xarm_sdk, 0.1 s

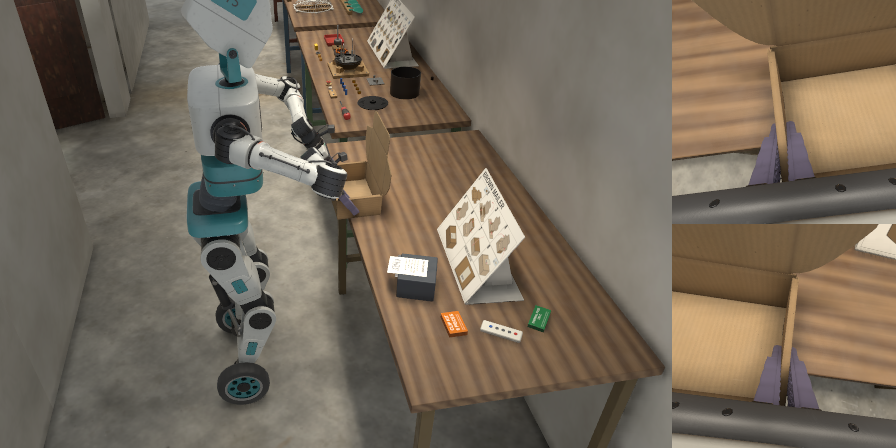R 436 -127 853, 55 0 -84, 0 -100 0, 9. L 434 108 848, 55 0 -84, 0 -100 0, 9. Base. Camera 87 -1776 2039, 14 79 -60, 98 -18 -1
right.set_servo_cartesian([435.8, -127.0, 853.4, 179.8, -33.1, 0.0])
right.set_gripper_position(57)
left.set_servo_cartesian([434.1, 108.1, 847.9, 179.9, -33.2, -0.1])
left.set_gripper_position(59)
base.move(0.0, 0.0, 0.0)

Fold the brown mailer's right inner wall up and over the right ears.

right.set_servo_cartesian([466.4, -123.6, 855.7, 179.9, -33.2, -0.1])
right.set_gripper_position(7)
left.set_servo_cartesian([464.5, 110.5, 849.9, 179.9, -33.4, -0.1])
left.set_gripper_position(0)
base.move(0.1, 0.0, 0.0)
